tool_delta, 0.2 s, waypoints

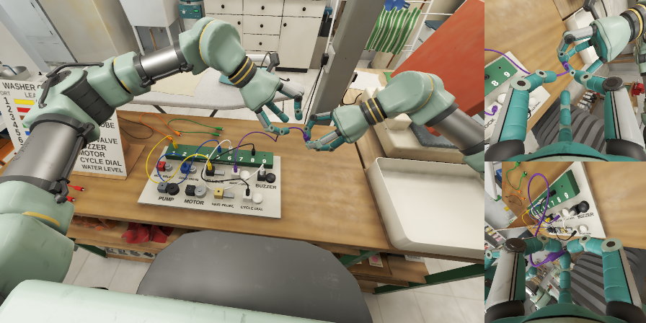R 180 394 380, -70 71 8, 25 35 -90, 11, tips 0 -15 132, 11 5 132, -11 6 132. L 115 319 387, 70 71 -9, 70 -71 -8, 34, tips 0 25 146, 21 -12 147, -22 -12 147. Base. Camera 1408, 0 78 63, 100 0 0

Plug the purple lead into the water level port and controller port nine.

R500500500500500500489t500505497i499499500m506493494 L500517513510501499501i500499500m500500500 B500500500
